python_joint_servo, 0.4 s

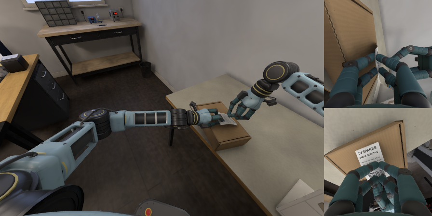R joints 88 44 -82 79 99 -90 -151, 546 -211 151, -4 23 -97, -99 -10 1, 0, tips 19 -5 130, 19 8 130, -19 7 131, -19 -6 131. L joints 62 21 -83 92 -150 18 26, 538 -151 119, 48 -82 -31, 2 -35 94, 0, tips 18 2 128, 19 -11 132, -19 -6 130, -19 9 131. Torso joints 633. Base. Camera 132 19 554, 67 18 -72, 25 -97 0
right.servo_j([1.535, 0.776, -1.437, 1.382, 1.732, -1.569, -2.633])
right.gripper.move(0.000)
right.move_thumb(0.019, -0.005, 0.130)
right.move_index(0.019, 0.008, 0.130)
right.move_middle(-0.019, 0.007, 0.131)
right.move_ring(-0.019, -0.006, 0.131)
left.servo_j([1.074, 0.368, -1.456, 1.612, -2.617, 0.320, 0.458])
left.gripper.move(0.000)
left.move_thumb(0.018, 0.002, 0.128)
left.move_index(0.019, -0.011, 0.132)
left.move_middle(-0.019, -0.006, 0.130)
left.move_ring(-0.019, 0.009, 0.131)
torso.move(0.633)
base.move(0.000, 0.000, 0.000)

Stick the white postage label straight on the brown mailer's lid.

right.servo_j([1.461, 0.698, -1.439, 1.263, 1.704, -1.485, -2.697])
right.move_thumb(0.019, -0.004, 0.130)
right.move_index(0.019, 0.005, 0.129)
right.move_middle(-0.019, 0.004, 0.129)
right.move_ring(-0.019, -0.003, 0.129)
left.servo_j([1.168, 0.363, -1.533, 1.614, -2.499, 0.390, 0.437])
left.move_thumb(0.018, -0.001, 0.127)
left.move_index(0.019, -0.005, 0.130)
left.move_middle(-0.019, -0.004, 0.129)
left.move_ring(-0.019, 0.007, 0.130)
